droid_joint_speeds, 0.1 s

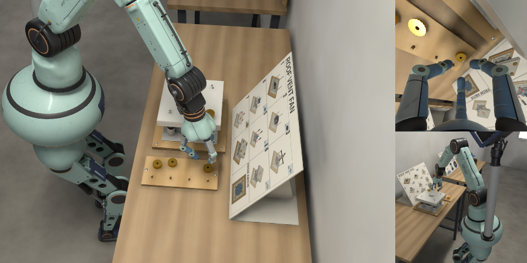R joints 47 28 108 12 25 -46, 356 -392 82, 17 -18 -97, 97 -17 20, 39, tips 0 -27 147, 24 13 146, -23 14 146. Torso joints 290. Base. Camera 160 -1111 1071, 15 62 -77, 98 -22 1

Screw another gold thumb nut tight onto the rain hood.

[0.00, 0.38, -0.61, -0.16, 0.77, 0.15, 0.73, 0.000, 0.000, 0.000, 0.000, 0.000, 0.000, 0.000, 0.000, 0.000, 0.000, 0.000, 0.000, 0.00]
